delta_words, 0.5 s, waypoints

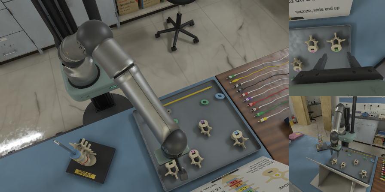R 41 813 172, -1 100 -1, -92 -1 -39, 64. Base. Camera 904, -6 87 48, 100 7 0

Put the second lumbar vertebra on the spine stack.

R right 4 down 12 near 1 tipaway 0 close 4 B500500500
